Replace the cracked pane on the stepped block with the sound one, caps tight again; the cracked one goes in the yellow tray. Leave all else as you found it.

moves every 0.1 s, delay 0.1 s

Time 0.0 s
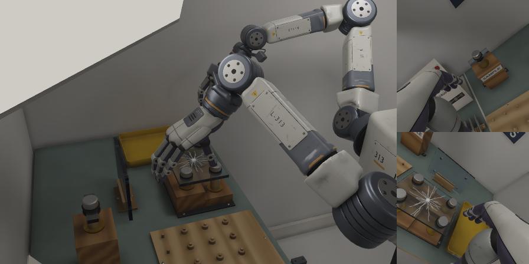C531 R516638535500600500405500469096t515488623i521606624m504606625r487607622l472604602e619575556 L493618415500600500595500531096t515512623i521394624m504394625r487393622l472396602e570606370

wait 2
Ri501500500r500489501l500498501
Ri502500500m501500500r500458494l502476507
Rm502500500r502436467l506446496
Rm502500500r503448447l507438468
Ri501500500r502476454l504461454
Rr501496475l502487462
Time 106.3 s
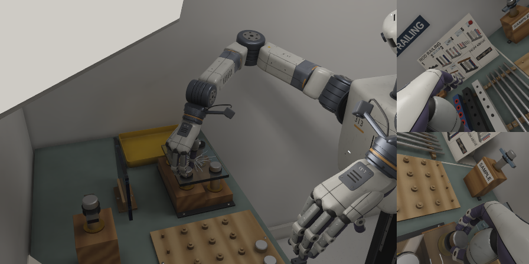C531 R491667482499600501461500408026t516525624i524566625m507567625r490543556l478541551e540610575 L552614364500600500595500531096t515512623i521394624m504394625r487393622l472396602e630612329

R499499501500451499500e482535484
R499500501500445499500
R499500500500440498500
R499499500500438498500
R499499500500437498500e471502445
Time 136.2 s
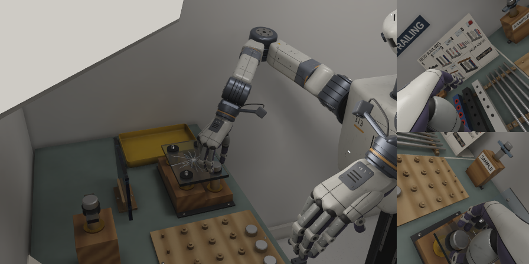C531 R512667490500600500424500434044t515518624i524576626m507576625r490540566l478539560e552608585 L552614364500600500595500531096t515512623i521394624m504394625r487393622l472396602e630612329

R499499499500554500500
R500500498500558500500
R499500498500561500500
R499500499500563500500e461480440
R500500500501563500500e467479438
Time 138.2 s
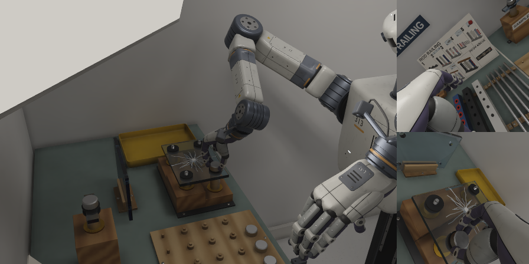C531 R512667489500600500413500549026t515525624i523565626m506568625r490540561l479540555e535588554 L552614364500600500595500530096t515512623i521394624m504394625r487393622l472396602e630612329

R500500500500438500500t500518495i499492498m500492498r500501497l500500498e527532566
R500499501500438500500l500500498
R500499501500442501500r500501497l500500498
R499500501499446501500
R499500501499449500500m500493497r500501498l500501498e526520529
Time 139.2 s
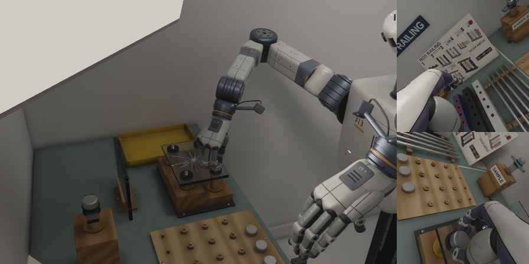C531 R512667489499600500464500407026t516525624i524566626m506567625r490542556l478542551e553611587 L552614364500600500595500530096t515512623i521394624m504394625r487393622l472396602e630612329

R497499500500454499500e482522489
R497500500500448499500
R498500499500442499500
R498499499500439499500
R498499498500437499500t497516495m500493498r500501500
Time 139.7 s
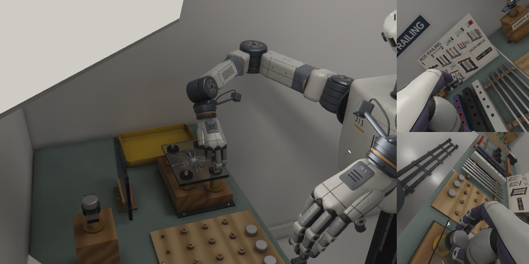C531 R512667490498600500557501418026t516526624i524566626m506568625r489542556l478542551e541617577 L552614364500600500595500531096t515512623i521394624m504394625r487393622l472396602e630612329

R498499498500437499500e464501453
R498499498501437499500e467494450
R499499498501436499500
R499499498502437499500e476491451
R499499497501437499500e482482454
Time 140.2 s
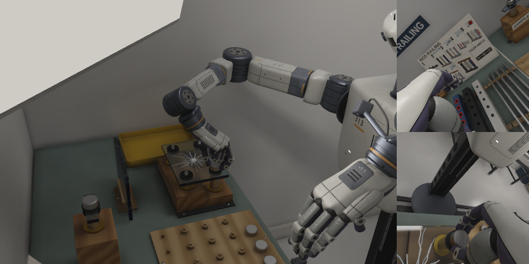C531 R512667490499600499600501497026t515527624i524567626m506569625r490543556l478542551e527616556 L552614364500600500595500531096t515512623i521394624m504394625r487393622l472396602e630612329

R500499497501437500500e488465455
R500499497501436500500e495455459
R500499498502444500500t498509498i499494499m500495499e499464469
R500499498502464500500t500502500i500499500m500499500
R501499498501493500500t500498500i500502500m500502500
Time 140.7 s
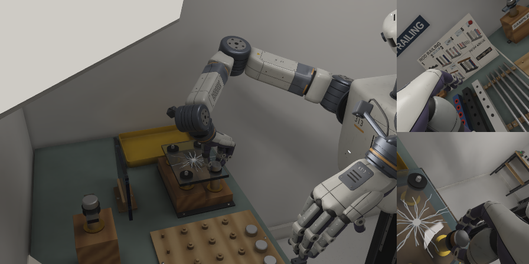C531 R511667489500600500564500577027t515526624i524567626m506569626r490543556l478542551e525602541 L552614364500600500595500531096t515512623i521394624m504394625r487393622l472396602e629613329

R501500499500526500500t500496500i500504500m500504500e501501506
R500500499500550500500t500493500i500510500m500507500r500499501l500499501
R500500500500561500500t500493500i499509499m500505500r500500503l500500503e507504526
R500500500500563499500t500496500i499506499r500499504l500499504
R501499501499563499500t500498500i500500499r500499503l501498506e515504540
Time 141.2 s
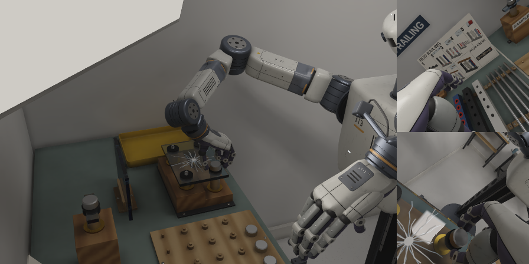C531 R511667489499600500599501516043t515519624i524578625m506576626r490543559l478541554e527603549 L552614364500600500595500531096t515512623i521394624m504394625r487393622l472396602e630612329

R501499500499563499500i500498500r500497504
R501499500499563500500r500498504l501499502e525500547
R500500500500563500500l500500502
R500499500500563500500r500500502e533509550
R501500500499562500500r500500502
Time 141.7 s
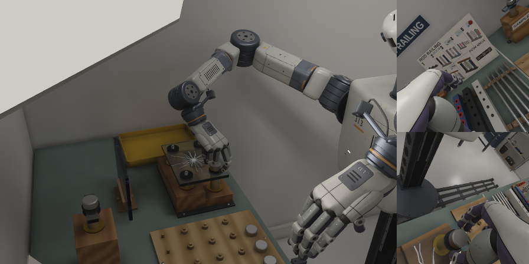C531 R511667489500600501555501417043t515518624i524576625m506576626r490540564l478540559e538605571 L552614364500600500595500531096t515512623i521394624m504394625r487393622l472396602e630612329

R501499500499559500500r500500502l501500501e534505539
R501499500499555501500
R501499499499549501500
R501499499499544500500e520495516
R501500499499541500500
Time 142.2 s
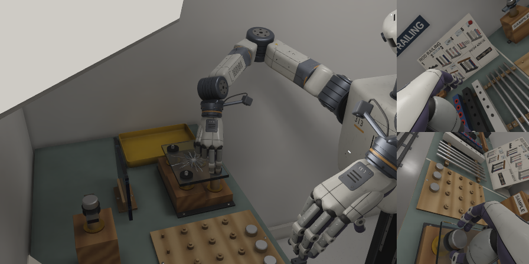C531 R512667489500600500481500402043t515518624i524576625m506576626r490540566l479539560e552606585 L552614364500600500595500531096t515512623i521394624m504394625r487393622l472396602e630612329

R501500500500541500500e507501505
R501500500500540500500e501509503
R499500500500541499500e494513499
R498500500500545500500e486510492
R499500500500550500500
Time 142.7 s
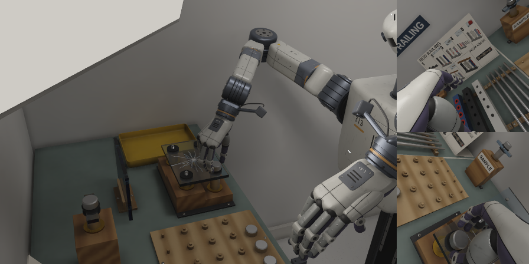C531 R512667489500600500418501442043t515518624i524576625m506576626r490540566l479539560e551609585 L552614364500600500595500531096t515512623i521394624m504394625r487393622l472396602e630612329

R499500499500554501500
R500500499500558500500
R499500499500561500500e461475444
R499500499500563500500
R499500500501564500500e467482437
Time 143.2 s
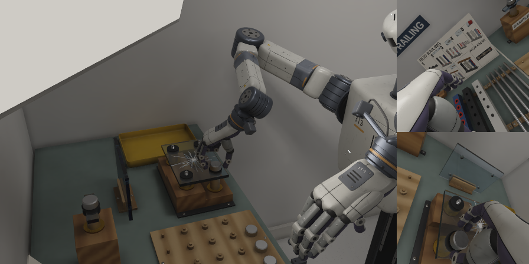C531 R511667489500600498406500535043t515518624i524576625m506576626r490540566l479539560e536601565 L552614364500600500595500531096t515512623i521394624m504394625r487393622l472396602e630612329

R500500500501564499500e476478439
R501500500501564499500t500510500i500489500m500489499e485473443
R500499500501564499500t500503500i500498500m500497499e493469448
R500499500501553499500t500502500i500497500m500497500e499473459
R500499500501531499500t500503500i500495500m500499500
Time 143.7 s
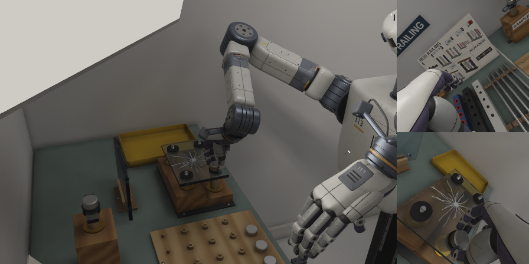C531 R511667489500600500476500597034t515522624i524571626m506572625r490540566l479539560e529590540 L552614364500600500595500531096t515512623i521394624m504394625r487393622l472396602e630612329

Ri500494500m500500501
R500500501500502500500m500500499
Rt500501500i500500499
Rt501506499i499495499m500496499l500500499
R500500500500497500500t501513497i499492498m500493499r500500497l500500497
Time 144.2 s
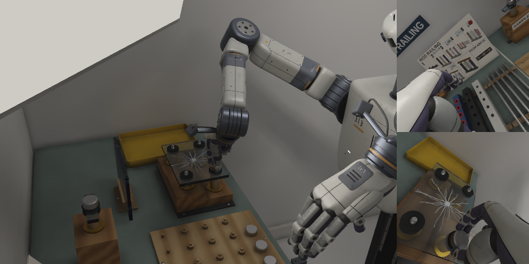C531 R511667489499600500480500598029t515525624i524568626m506571625r490540566l479539560e529588538 L552614364500600500595500531096t515512623i521394624m504394625r487393622l472396602e630612329

R500500500500479500500t502517495i499489497m500491498
R500500500500457500500t501511497i499492498m500495498r500500497e508494520
R500500500500442500500r500500497l501501498
R500499501500438500500i499494499m500496499l501501498
R500499500500438500500t501513497i499493498m500495499r500500497l501501498e520508553
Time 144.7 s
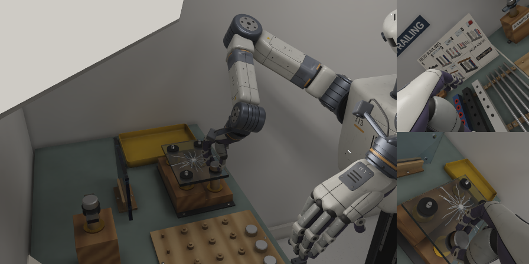C531 R512667489500600500417501556027t516525624i524566625m506568624r490540561l479540555e533588550 L552614364500600500595500531096t515512623i521394624m504394625r487393622l472396602e630612329

R500500500500437500500t501515496i499492498r500501497l500500498e524522562
R500500500500437500500t500517495m500494498l500500498
R500500501500437501500r500501497l500500498
R499499501500441501500t500515496m500495498l500501498
R499499500500446501500t500517496m500494498r500501498l500501498
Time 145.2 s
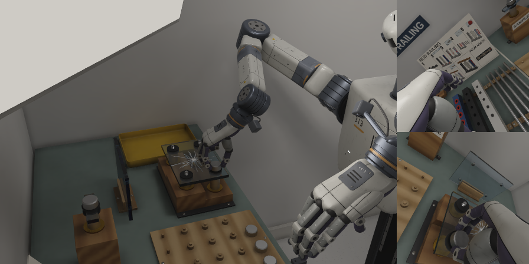C531 R512667489500600500405500469026t516526624i524566625m506568625r490541557l478541552e546601578 L552614364500600500595500531096t515512623i521394624m504394625r487393622l472396602e630612329

R499500500500450500500i498492498e524519528
R498500500499454500500r500501499
R498500500499456499500r500502499e508516511
R498499500499456499500e500521505
R498499500500456500500e494523501
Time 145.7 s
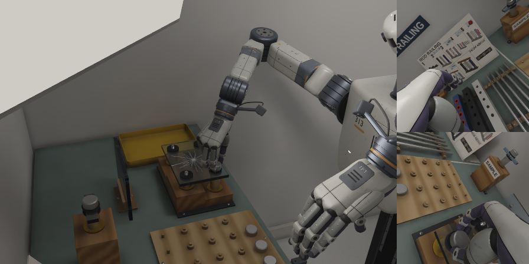C531 R512667489500600500461500408026t516525624i524566625m506567624r490543556l478542551e553610587 L552614364500600500595500531096t515512623i521394624m504394625r487393622l472396602e630612329

R498500500500455500500e487523494
R498500500500451499500
R498500499500446498500
R498500499500441499500t497516495
R498500498500438499500
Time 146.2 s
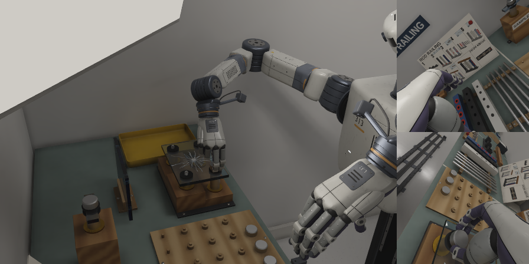C531 R512667490498600500544501410026t517527624i524567626m506568625r490543556l478542551e544616580 L552614364500600500595500531096t515512623i521394624m504394625r487393622l472396602e630612329

R498499498500437499500
R499499498500436499500
R499499498501436499500e468493449
R499499497501436499500
R499499497502436499500e477487450
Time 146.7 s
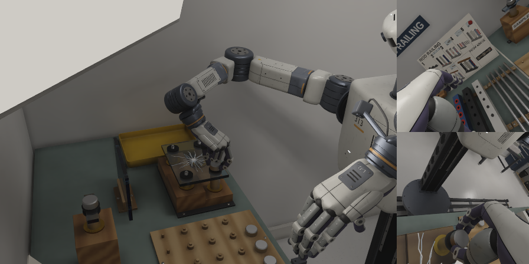C531 R512667490499600499598501483026t516527624i524567626m506569625r490543556l478542551e529616559 L552614364500600500595500531096t515512623i521394624m504394625r487393622l472396602e630612329

R500500497501437499500e484478455
R500499497501436500500e491461457
R501499498501437500500t498514496e497456462
R501499498502450500500t499507499i499495499m500496499
R501499498502471500500t501500500i500501500m500501500
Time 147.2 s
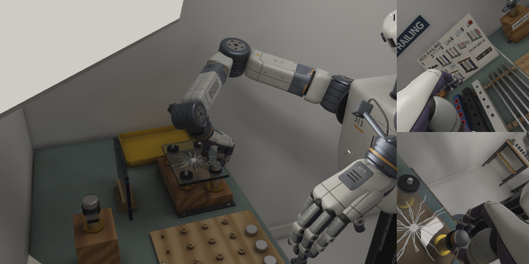C531 R511667489499600499569501573026t515527624i524567626m506569625r490543556l478542551e525602542 L552614364500600500595500531096t515512623i521394624m504394625r487393622l472396602e629612329

R501500499501503500500t500498500i500503500m500502500e500497497
R500500499500534500500t500496500i500504500m500504500e502500507
R500500499500554499500t499493500i500509500m500507500r500498502l500499501
R500499500500562499500t499493500i499508499r500499504l501497503e507506527
R501499501500563499500t500496500i500504499m500502500r500497505l501498505
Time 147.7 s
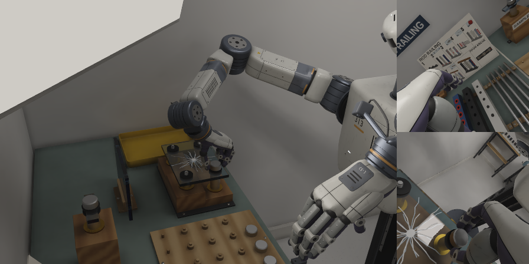C531 R511667489500600500598500521043t515519624i524577625m506577625r490542558l478540553e526603547 L552614364500600500595500531096t515512623i521394624m504394625r487393622l472396602e630612329

R501499501500563500500t500498500r500499506l500499503e516502540
R501500500499563500500i500499500m500499500l500500502
R500500500499563500500r500500504l500500502
R500500500499563500500
R501500501499563500500i500499500
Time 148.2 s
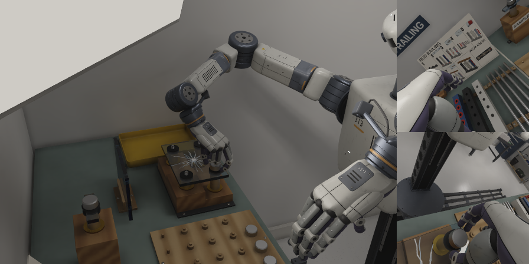C531 R511667489500600500574501433043t515518624i524576625m506575625r490540564l478539557e536605568 L552614364500600500595500531096t515512623i521394624m504394625r487393622l472396602e630612329

R501499500499561500500r500500502l500500502
R501499500499558500500e534502537
R501499499499554500500
R501500499499548500500l501500501e524493519
R501500499499543500500
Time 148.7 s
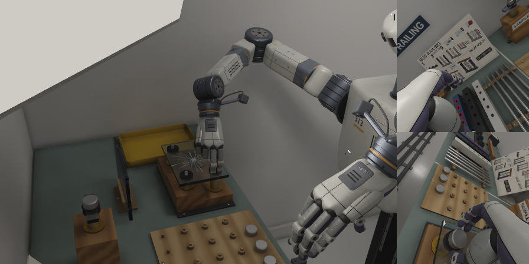C531 R511667489500600500490500400043t515518624i524576625m506575625r490540566l478539559e551606584 L552614364500600500595500531096t515512623i521394624m504394625r487393622l472396602e630612329

R501500500500541500500e512496508
R501500500500541500500e505505505
R500500500500541499500e498511501
R499500500500542500500e492512497
R499500500500546500500e484508489
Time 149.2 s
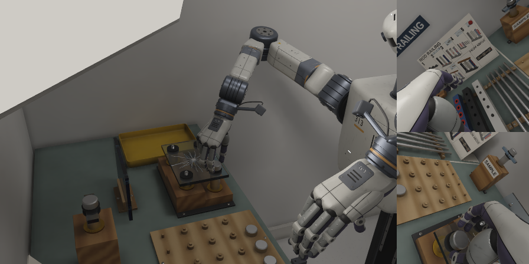C531 R512667489501600500430500428043t515518624i524576625m506575625r491540566l479539559e553608586 L552614364500600500595500531096t515512623i521394624m504394625r487393622l472396602e630612329

R499499499500550501500
R499499499500555500500
R499500499500559500500e462476451
R499500499500562500500
R499500500501564500500e463478437
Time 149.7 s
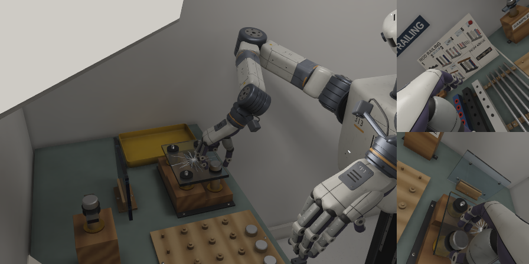C531 R512666489500600499402500521043t515518624i524576625m506575625r491540566l479539559e538602569 L552614364500600500595500531096t515512623i521394624m504394625r487393622l472396602e630612329

R500500500501564499500
R500500500501564499500t500502500i500498500m500498500e479476440
R500501500501563499500t500508500i500492500m500492500e489470444
R500499500501564499500t500505500i500498500m500498500r500500499e495469450
R501499500501548499500t500504500i500496500m500496500e498481467
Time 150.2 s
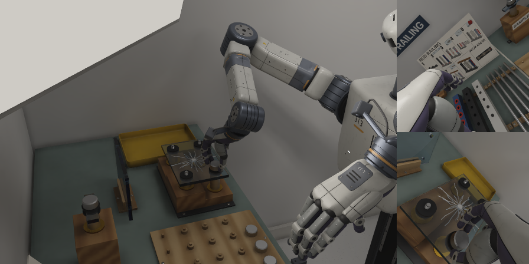C531 R512667489500600499459501591032t515523624i524570625m506570625r491540566l479539559e529591543 L552614364500600500595500531096t515512623i521394624m504394625r487393622l472396602e629612329

R500499500501525500500t500503500i500496500m500496500
Rt500503500i500496500
Rt500504500i500495500m500501500
Rt500504499i500499499m500499499
R500500499500493500500t501511497i499497499m500496498r499500498l500500498
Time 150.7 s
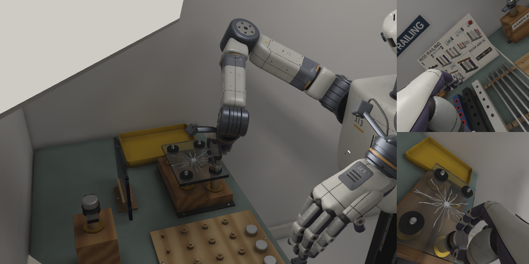C531 R512666489500600500480500598030t515524625i524568625m506570625r491540566l479539559e529589539 L552614364500600500595500531096t515512623i521394624m504394625r487393622l472396602e630612329

R500500500500472500500t501514496i499495498m500493498r500500497
R500500501500451500500t501511498i499495499m500494499l501500497e509496525
R500500501500439500500t500510498i499494499r500500497
R500499501500438500500t500511497r500500497l501501498e518502546
R499500500500437500500t500514497m500494498l500500498
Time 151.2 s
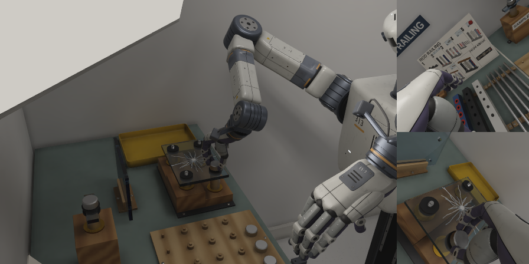C531 R512666489500600500414500551027t516525624i523567625m506568625r490540561l480540555e533588551 L552614364500600500595500531096t515512623i521394624m504394625r487393622l472396602e630612329

R500500500500438500500t500516496i499494499m500494498r500500497l500500498
R500500500500437500500t500517496m500494498l500500498e530535568
R499500501499438500500r500501497l500501498
R499500501499443500500l500501498
R499500500499447501500e530524538
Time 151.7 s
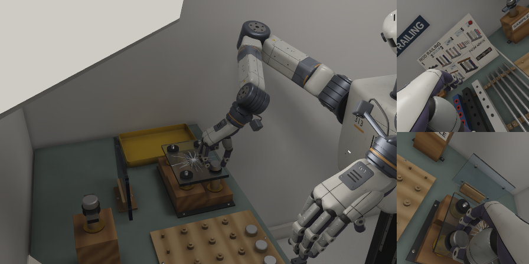C531 R512666489501600500407501464026t517526624i523567625m506568625r491541558l479540553e547602579 L552614365500600500595500530096t515512623i521394624m504394625r487393622l472396602e630612329

R498500500500451500500t499516495r499501498l500501499
R498500500499454500500
R498500500499456500500e506517508
R498500499499456500500e499520504
R498500499499456499500t498516496r500502499l500501499
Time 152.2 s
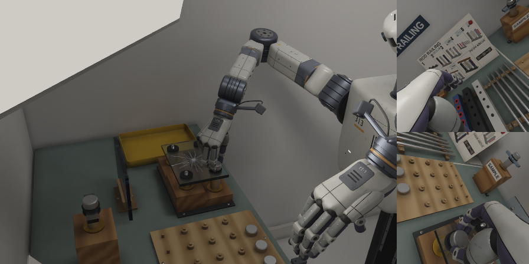C531 R512666489499600501465500406026t517526624i523567625m506567625r490542556l478541552e553610587 L552614364500600500595500531096t515512623i521394624m504394625r487393622l472396602e630612329

R498500499499455499500
R498500499500450499500
R498500499500445499500
R498500499500442499500
R498500498500439499500
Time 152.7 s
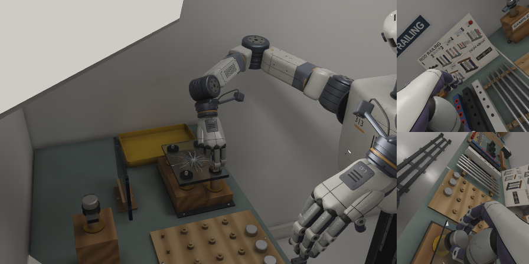C531 R512666490499600500539501408026t517526624i524568625m506568625r490543556l478542551e543613579 L552614364500600500595500531096t515512623i521394624m504394625r487393622l472396602e629612329

R498500498500437499500t497515496i499493498m500493498e463498454
R499500498501436499500
R499499498501437499500e469495449
R499499498501437499500
R500500498501437499500e479494454
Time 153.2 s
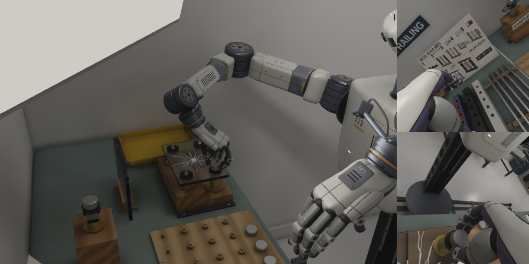C531 R512666490499600499599501487026t516527624i524568625m506568625r490543556l478542551e528612557 L552614364500600500595500531096t515512623i521394624m504394625r487393622l472396602e630612329

R500500497501437500500e485482456
R500499497501437500500e492467459
R500499498501438500500t497512497i499494499m500493498e497465465
R500499499502454500500t499505499i500497499m500497499
R501500499501477500500t500499500i500501500m500501500
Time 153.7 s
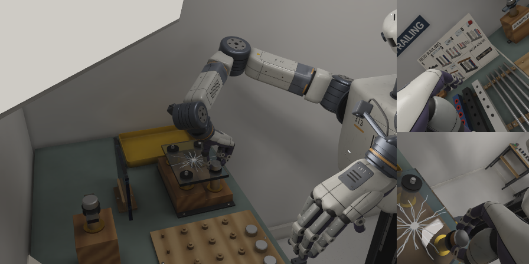C531 R511666489499600499566501575027t515527624i524568625m506569625r490543556l478542551e525601541 L552614364500600500595500531096t515512623i521394624m504394625r487393622l472396602e630612329

R501500499501511500500t501497500i500503500m500503500
R500500499500539499500t500495500i500505500m500505500e502502509
R500500500500557499500t500493500i500507500m500506500r500498504l500498503
R500499500500563500500i500505500l500499503e509503529
R501500501500563500500t499496500m500502500r500498507l501498506
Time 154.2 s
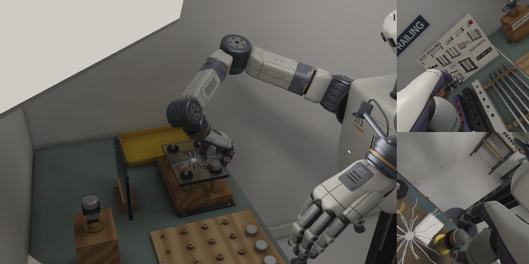C531 R512666489499600500599501517042t516519624i524576625m506576626r490541559l478541553e526603547 L552614364500600500595500531096t515512623i521394624m504394625r487393622l472396602e630612329

R500500500500563500500r500500504l501499503e518501542
R500500501499564499500r500500503
R500499500499563500500r500500502l500500502
R501500500499563500500r500500502
R501500500499563500500r500500502
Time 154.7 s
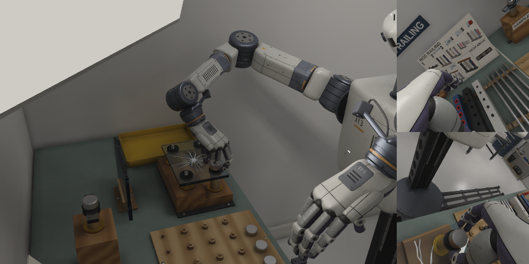C531 R511666489500600501572501430043t515518624i524576625m506576626r490541564l478540557e537605569 L552614364500600500595500531096t515512623i521394624m504394625r487393622l472396602e630612329

R501500500499561500500r500500502l500500502
R500499500499558500500
R501499500499552500500r500499501e529497526
R501499499499547500500l501499501
R501499499500543500500
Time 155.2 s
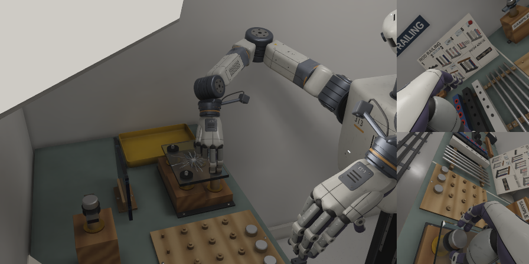C531 R512666489500600500488500401043t515518624i524576625m506576626r490540566l478540559e551605584 L552614364500600500595500531096t515512623i521394624m504394625r487393622l472396602e630612329

R500500499500541500500e510499508
R500500500500541500500e504506505
R500501500500541500500e498511502
R500500500500543500500e491511496
R499500500500547500500e483505488
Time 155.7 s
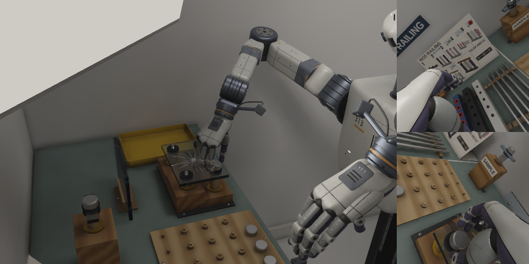C531 R512666489501600500428501430043t515518624i524576625m506576626r490540566l479539560e552608586 L552614364500600500595500531096t515512623i521394624m504394625r487393622l472396602e630612329

R499499499500551501500
R499500499500556500500
R499500499500560500500
R499500500500562500500e462476442
R499500500501564500500
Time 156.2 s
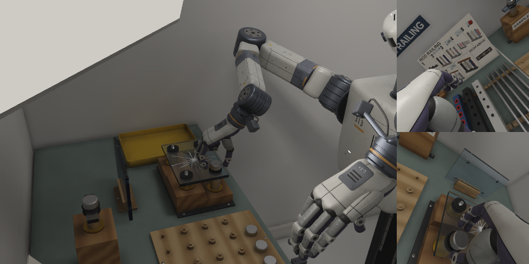C531 R512666489500600498403500525043t515518624i524576625m506576626r490540566l479539560e537602568 L552614364500600500595500531096t515512623i521394624m504394625r487393622l472396602e630612329

R500500500501564500500e471482438
R500500500501564499500t500505500i500495500m500495500e480476440
R500500500501563499500t500502500i500497500m500497500e490469445
R500499500501561499500t501507499i499497500m500497499r500500499l500500499e496471453
R501499500501542499500t500504500i500495500m500495500r500500501
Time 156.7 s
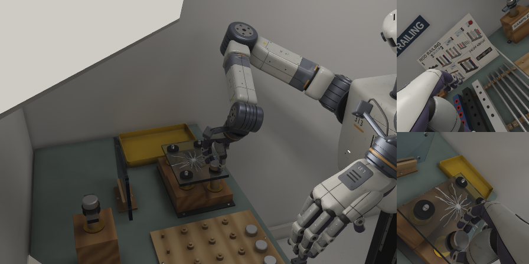C531 R512666489499600499463500593037t515521624i524573625m506572625r490540566l479539560e529590542 L552614364500600500595500531096t515512623i521394624m504394625r487393622l472396602e630612329

R500499500501520499500
Rt500502500i500495500m500496500r500500501
Rt500503500i500501500m500501500l500500501
R500500500500500500500t500502500i500499500m500498499
R500500500500490500500t500508498i500496499m500495498r500501498l500500499e503496503
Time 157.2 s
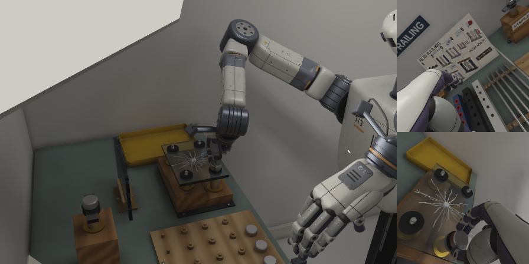C531 R512666489500600500480500598030t515524624i524569625m506570626r490540567l479539560e529589539 L552614364500600500595500531096t515512623i521394624m504394625r487393622l472396602e630612329

R500501500500468500500t501514496i499492498m500491497r500500497l501500497
R500500500499448500500t501516496i499491498m500491497e511494527
R500500500499438500500t501516496r500500497l501501497
R500499501500437500500r500500497
R500500501500437501500r500500497l500500498e524511557
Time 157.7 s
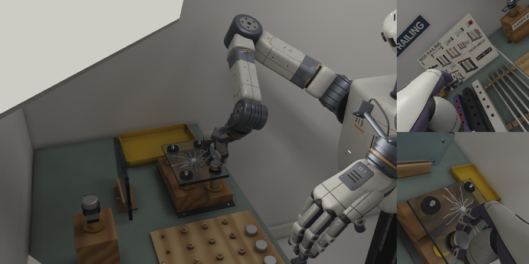C531 R512666489501600500412501548026t516526624i524566625m506567625r490540562l479540556e534589553 L552614364500600500595500531096t515512623i521394624m504394625r487393622l472396602e630612329

R500500500500437501500r500500497l500500498
R500500500500438500500e531534567
R499500501500441500500t500516496m500493498r500500497l500501498
R499500501500446501500t499514496i499495498l500501498
R499499500499449501500t499516496i499494499r500501498l500501498
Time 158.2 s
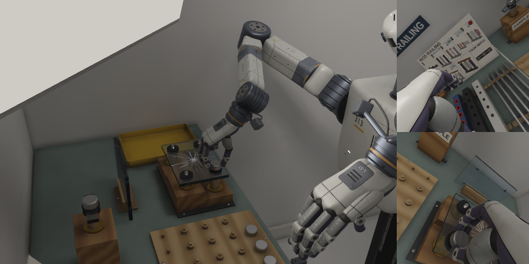C531 R512666489500600500408500462026t517525624i524566625m506567625r490540558l479540553e547602580 L552614365500600500595500530096t515512623i521394624m504394625r487393622l472396602e630612329

R499500500500452500500
R498500501500455499500i499494499r499501499l500501499e513511514
R498500500499457500500r499501499
R498500500499456500500e499516503
R498500500499456500500e490523496
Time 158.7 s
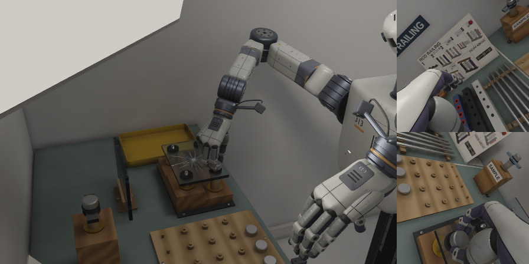C531 R512666489499600500466500406026t517525624i524566625m506567625r490541557l478542551e553610587 L552614364500600500595500531096t515512623i521394624m504394625r487393622l472396602e630612329

R497500500500454499500t498517496r500501499e483525491
R497500499500448499500e475521482
R498500499500442499500
R498500499500437499500t496516496i498492498r500501499
R498500498500436499500
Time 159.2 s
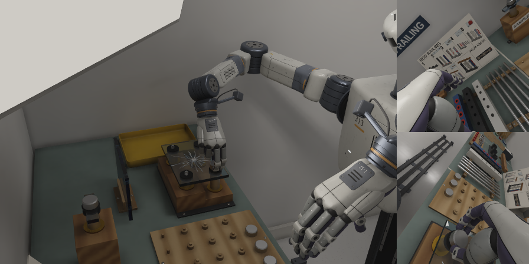C531 R512666490499600500544501410026t517526624i524568626m506568625r490542556l478542551e542618578 L552614364500600500595500531096t515512623i521394624m504394625r487393622l472396602e630612329

R499500498500436499500e463500453
R499500498501436499500e467493451
R499500498501436499500e470491449
R499500497501436499500
R500500497501436499500e481483454
